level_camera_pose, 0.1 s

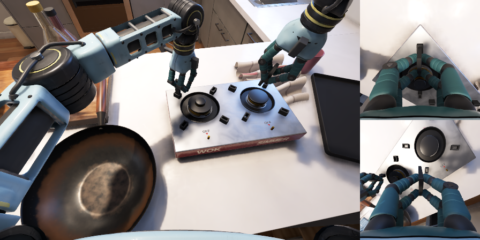R 234 282 343, -12 98 15, 82 19 -53, 1, tips 19 -7 130, 19 10 130, -19 9 130, -19 -7 130. L 7 401 425, -2 100 -1, 59 2 80, 1, tips 19 7 131, 19 -10 131, -19 -10 130, -19 7 130. Base. Head 0 55. Camera 525, 0 82 57, 100 0 0
R559570336488598515582519447001t500500500i500500500m500500500r500500500 L502600356498600499559502580001t500500500i500500500m500500500r500500500 B500500500 E500500

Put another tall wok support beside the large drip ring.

R559570336488598515582519447000t500525485i500457462m500457459r500541464 L502601356497600499559502580000t500472483i500544460m500542462r500460465
